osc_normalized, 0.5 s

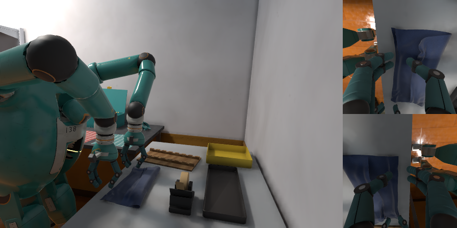R 316 -117 47, -2 0 -100, -100 5 3, 30, tips 0 -24 145, 12 22 147, -12 24 146. L 356 76 43, -3 0 -100, 100 -5 -3, 26, tips 0 22 145, 12 -21 146, -12 -21 147. Base. Camera 640 -789 420, -15 98 -17, 99 15 5

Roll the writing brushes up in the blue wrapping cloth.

[0.106, 0.077, -0.075, -0.008, -0.023, -0.006, 0.65, 0.000, 0.002, -0.001, 0.000, 0.005, -0.001, 0.000, -0.001, 0.002, -0.027, 0.049, -0.073, -0.015, -0.040, -0.004, 0.57, 0.000, 0.000, 0.000, 0.000, 0.000, 0.000, 0.000, 0.000, 0.000, 0.000, 0.000, 0.000]
